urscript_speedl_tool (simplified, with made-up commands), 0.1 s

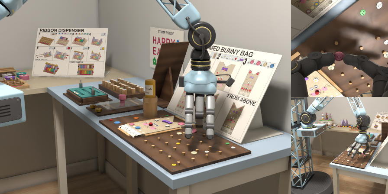R 168 384 1116, 1 100 -2, -14 -2 -99, 15, tips 0 -21 158, 30 117 163, 0 17 160, -30 116 163. Base. Camera 426, 0 26 97, 100 0 0

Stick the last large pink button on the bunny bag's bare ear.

speedl(in_tool([-0.141, -0.166, -0.010, -0.04, 0.00, 0.74]), a=5)
rq_move(234)
set_thumb([0.000, 0.000, 0.000])
set_index([0.000, 0.000, 0.000])
set_middle([0.000, 0.000, 0.000])
set_ring([0.000, 0.000, 0.000])
set_base([0.000, 0.000, 0.00])
